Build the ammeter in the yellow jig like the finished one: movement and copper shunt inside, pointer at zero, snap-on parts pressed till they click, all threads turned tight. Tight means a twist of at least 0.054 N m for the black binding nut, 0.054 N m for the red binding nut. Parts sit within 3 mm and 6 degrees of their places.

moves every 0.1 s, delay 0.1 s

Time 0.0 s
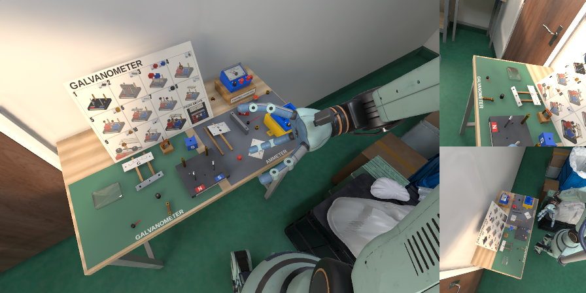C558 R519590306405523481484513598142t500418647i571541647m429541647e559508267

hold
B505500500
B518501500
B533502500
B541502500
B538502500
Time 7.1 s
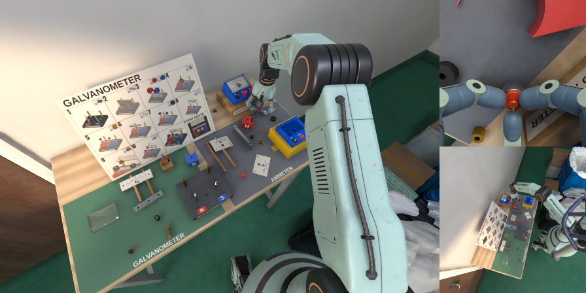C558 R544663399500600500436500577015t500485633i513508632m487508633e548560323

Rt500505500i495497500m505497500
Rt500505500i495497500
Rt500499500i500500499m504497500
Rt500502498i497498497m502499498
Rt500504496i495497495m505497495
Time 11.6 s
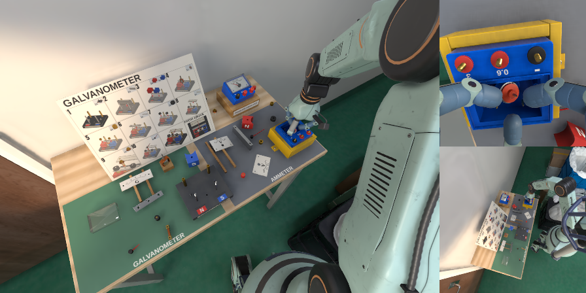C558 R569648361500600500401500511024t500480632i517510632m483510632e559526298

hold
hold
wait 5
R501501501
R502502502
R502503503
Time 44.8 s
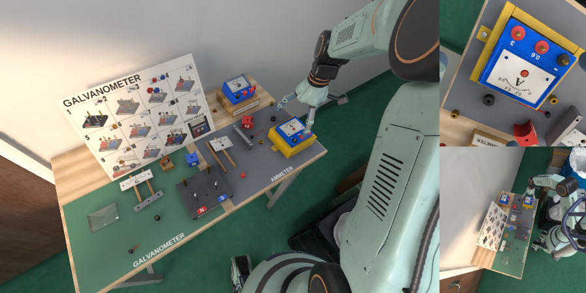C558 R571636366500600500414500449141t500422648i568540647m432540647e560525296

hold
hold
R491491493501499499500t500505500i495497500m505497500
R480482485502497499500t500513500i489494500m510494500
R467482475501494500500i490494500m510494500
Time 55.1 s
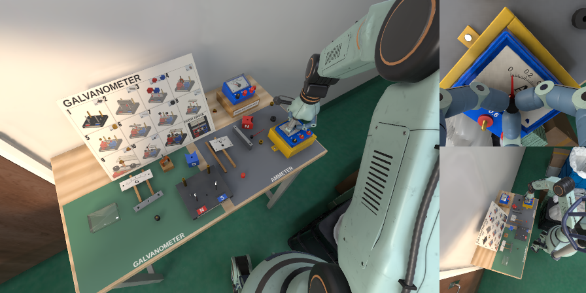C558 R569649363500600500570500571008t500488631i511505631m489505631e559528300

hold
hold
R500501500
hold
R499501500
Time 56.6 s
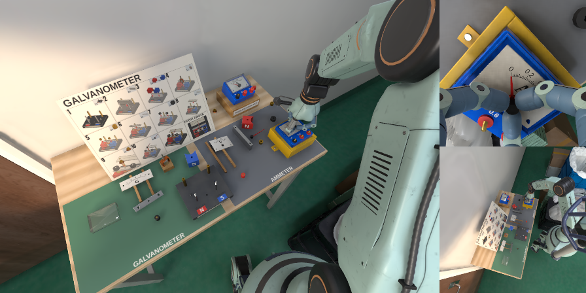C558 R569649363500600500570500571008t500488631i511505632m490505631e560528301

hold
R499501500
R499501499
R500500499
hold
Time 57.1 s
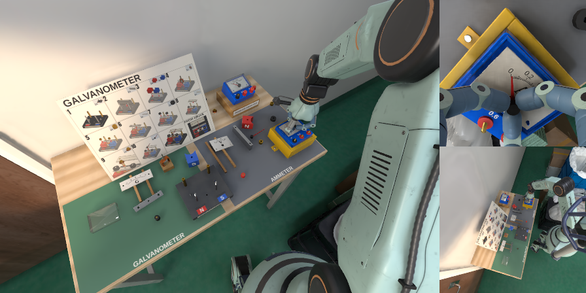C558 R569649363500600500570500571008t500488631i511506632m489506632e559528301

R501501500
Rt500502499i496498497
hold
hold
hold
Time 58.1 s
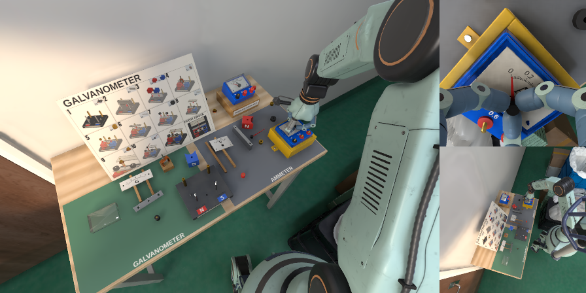C558 R569649363500600500570500571008t500488631i510505632m489506632e559528300

R501501498
R502500498
R502500500
R502501501
R501501502
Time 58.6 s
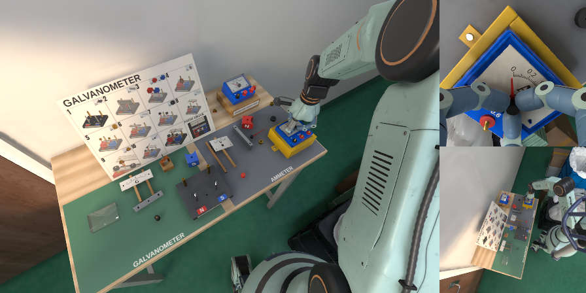C558 R570649363500600500570500571008t500488632i510505632m489506632e560528300

R500500502
R499499502
R498500501
R498500500
R498500499
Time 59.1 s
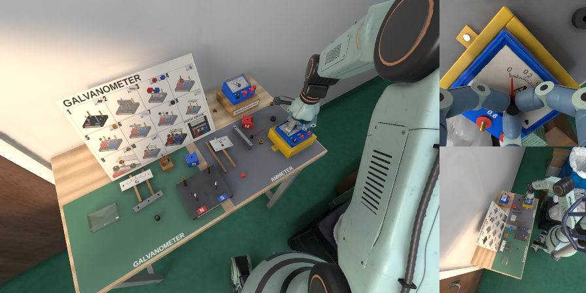C558 R569650363500600500570500571008t500488632i510505632m489506632e559529301

hold
R500500498
R501500499
hold
R501500501
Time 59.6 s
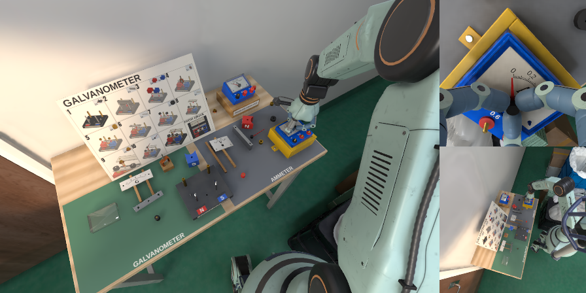C558 R569649363500600500570500571008t500488632i510506632m489506632e559528300

hold
hold
hold
R500499500
R500498500
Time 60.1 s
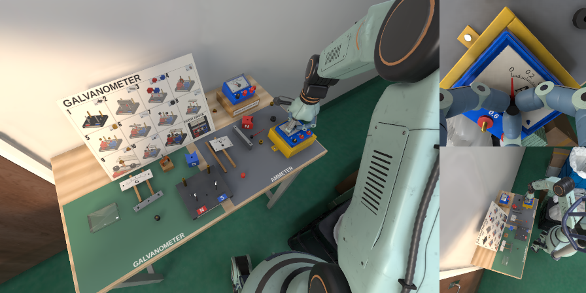C558 R569649363500600500570500571008t500488632i510506632m489506632e559528300

R500498500
R501498500t500501499m504498497
hold
hold
hold
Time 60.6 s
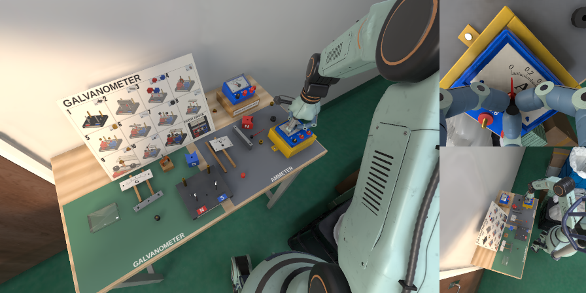C558 R570648363500600500570500571008t500488632i510505632m489506632e560528300

R500501499
R500502499
R500502499
R500502500
R500502500
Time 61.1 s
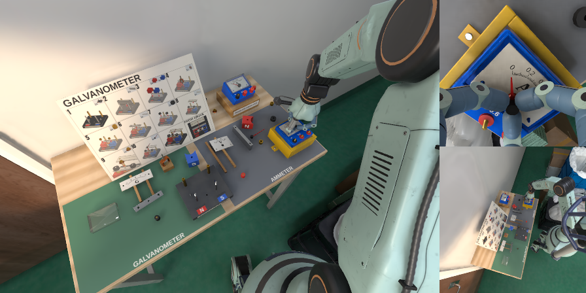C558 R570649363500600500570500571008t500488632i510505632m490505632e560528300

R500502500
R500502500
hold
R500500500
hold
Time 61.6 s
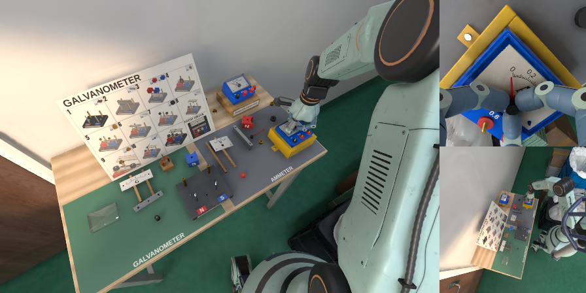C558 R570650363500600500570500571008t500488632i510505632m490505632e560529301

Ri497499498m503499498
Rt500501500i499500500m501500500
Rt500499500i501501500m499501500
Rt500497500i503501500m497501500
hold
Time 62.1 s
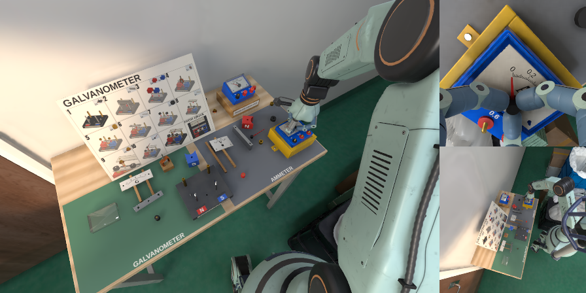C558 R570650363500600500570500571010t500487632i511506632m489506632e560529301

hold
Rt500499500i501501500m499501500
hold
Rt500499501i501502501m499501501
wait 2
R500495500m500501500
R500491500t500501500i499500500m501500500
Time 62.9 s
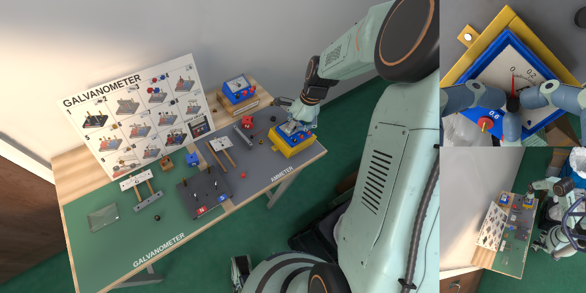C558 R570650363500600500570500571016t500484633i514508633m486507633e560529301

R500491500t500503498i496498497m504498497
R500494500t500501500i500499500m501500500
Rt500504498i495497497m505497497
Rt500506497i492495495m508496495
Rt500503501i497499501m503498501
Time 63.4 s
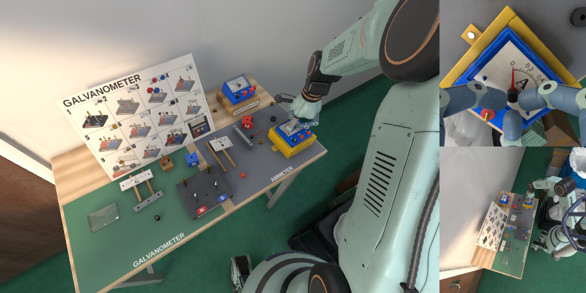C558 R570646363500600500570500571010t500487631i511506631m489506631e559527299

Rt500502502i498499503m501499503
Rt500502503i499500504m501500504
Rt500504501i497498502m503498502
Rt500505500i496497500m504498500
Rt500504497i495497496m505497496
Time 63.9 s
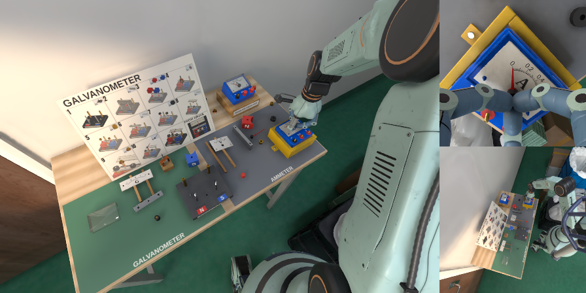C558 R570646363500600500570500571001t500492633i507504634m493504633e559527299

Rt500509494i489493491m511494491
R500502500t500504497i494497496m506496496
R500505500t500503498i496498497m504497497
R500507500
R500508499m504497497
R500510499t500502499
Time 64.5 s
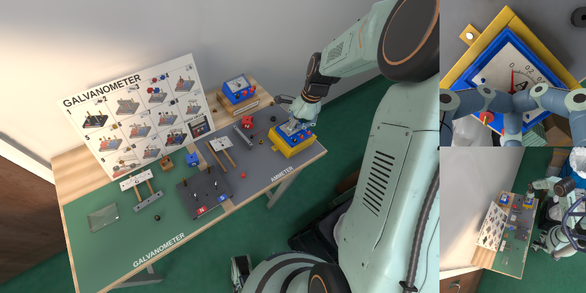C558 R570648363500600500570500571000t500493632i507503633m494504633e559528300

R499512499t500512492i483491487m516490487
R499515499t500520483i473486472m526485472
R500517499t500525477i469483461m530482461
R500516499i470483463m529482463
Rt500524479m529482464
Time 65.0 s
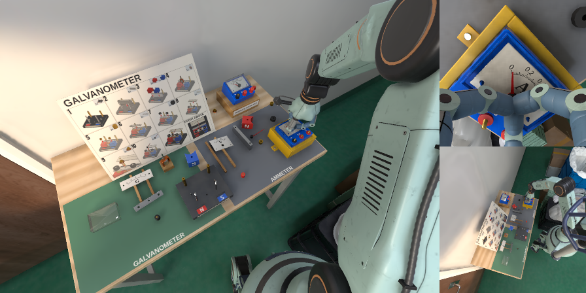C558 R570649364500600501570499571000t500495630i506504630m495504630e560528301

R499511499
R499507499
R500503499
R500500499t500523478m529482463
R500496500t500523477i470482462m529482462
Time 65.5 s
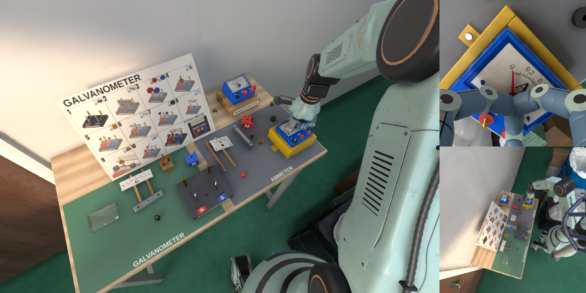C558 R570648363500600501570500571000t500495631i506504631m495504631e559528300

R500494500i470482461
R500495500m529482461
R500498500
hold
hold
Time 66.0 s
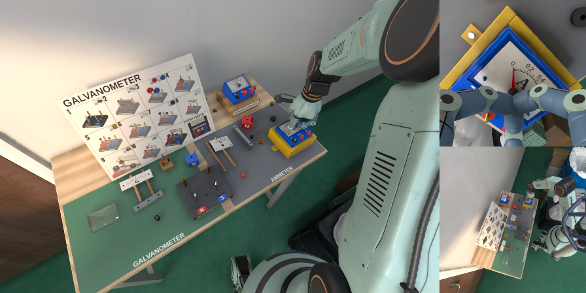C558 R570646363500600500570500571000t500495632i506503632m495504632e559527299

R500494500t500524476i470483460
R500487500t500522478i471484463m528483463
R500477500t500519481i474486469m525485469
R500473500t500515485i477488475m521487475
R500481500t500512488i481490481m518490481
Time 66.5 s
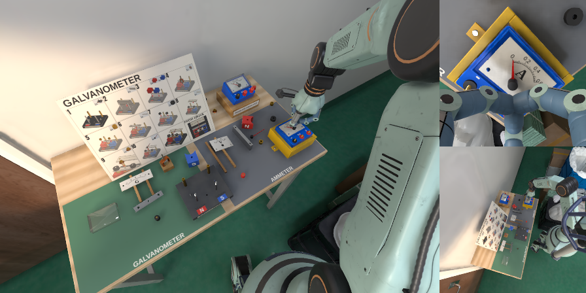C558 R569639363500600500570500571000t500495632i506503632m495504632e559525296

R500493500t500508492i486493487m513493487
Rt500504495i491497492m508497492
Rt500500498i496500497m503500497
Rt500498501i499502500m500501500
Rt500492505i505505505m494504505
Rt500466518i528517518m472517518
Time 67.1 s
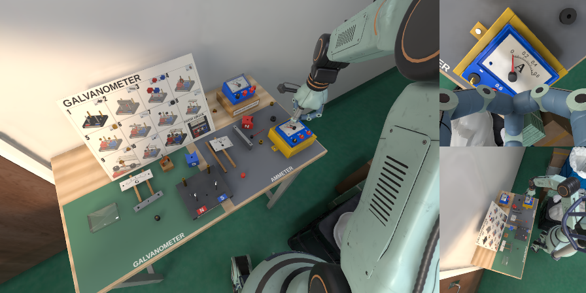C558 R570636363500600500570500571000t500493631i507504632m494505631e559523294

Rt500440518i548529519m452529519
Rt500442512i557533511m443533511
Rt500455499i540523500m459523500
Rt500476495i525513494m475513494
hold
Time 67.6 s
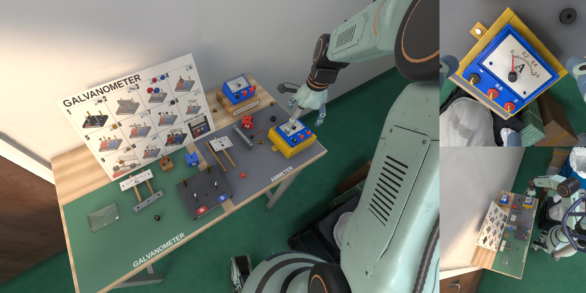C558 R569636363500600500570500571135t500424649i565539650m436539650e559523294

Ri505502498
R498499498500499500500t500505500i496497499m503498499
R490496491503491499500t500515500i490494499m510494500
R480493483507481498500t500513500i491494499
R467498472511469497500t500510500i492495499m509494500
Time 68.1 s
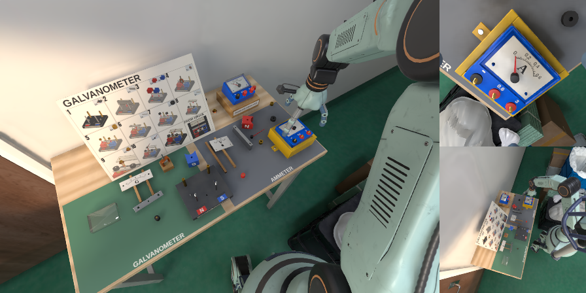C558 R568635361500600502566499575138t500423647i566539648m433540647e558521291

R459506464513459495500t500506500i491495500m509494500
R456513461511453494500t500505500i490494500m509494500
R454517461508449494500t500505500i490494500m509494500
R455520462501449494500t500505500i491494500m509494500
R456522463495449493500t500507500i490494500m509494500
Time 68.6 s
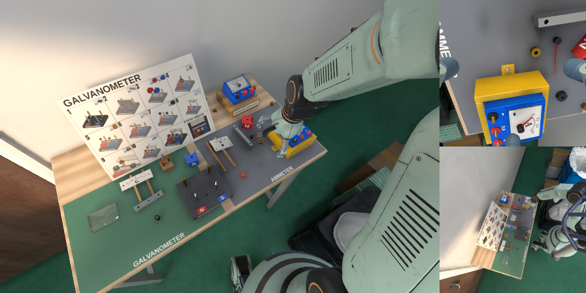C558 R546639344500598522495478597108t500436647i552530647m447531647e550512276

R457524465491448493500t500508500i490494500m510495500
R460524469488451494500t500508500i490494500m510495500
R467524474488459495500t500508500i490494500m510494500
R477522482490470496500t500508500i489494500m510494500
R487514490494483498500t500508500i489494500m511494500
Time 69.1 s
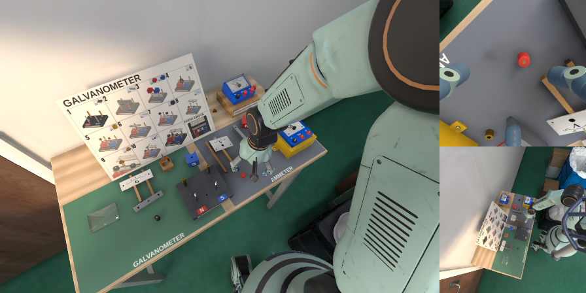C558 R525652326499600505418496557079t500447647i539522647m461523647e541515281

Rt500511500i489494500m511494500
Rt500512500i489494500m511493500
Rt500512500i490494500m511493500
R500500500500500500500t500513500i495497500m505497500
Rt500513499i496498499m505497499
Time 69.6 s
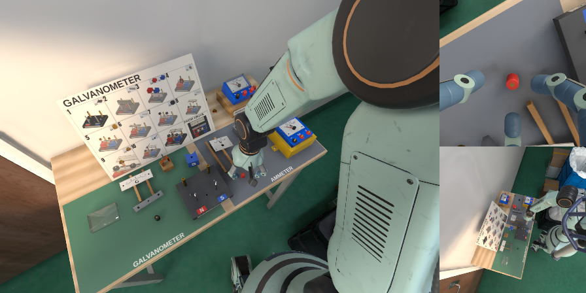C558 R521656323500600500410500544045t500462647i523513647m476514647e538518285

Rt500507499i498499499
Rt500511496i483490492m517490492
Rt500505500i499499500m501500500
Rt500511496i487492493m513492493
Rt500520490i479488485m521488485
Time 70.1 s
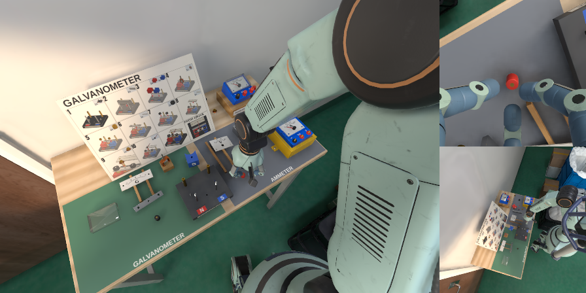C558 R521656323500600500410500544017t500478645i512507643m488507643e538518284

Rt500498502i506504503m494503503
R500502500
R501510501t500489506
R502517501
R501518500
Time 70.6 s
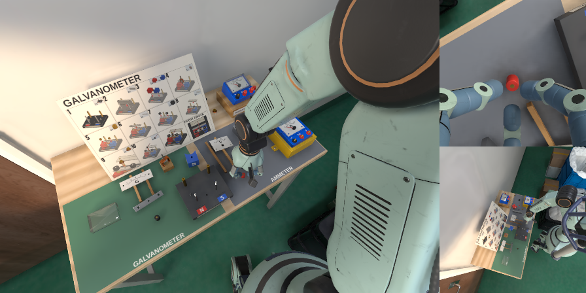C558 R522657323500600500410500544023t500479646i517510646m483509646e537519286

R500514500m499501500
R500508499
hold
hold
Rt500501500i499499500m501500500
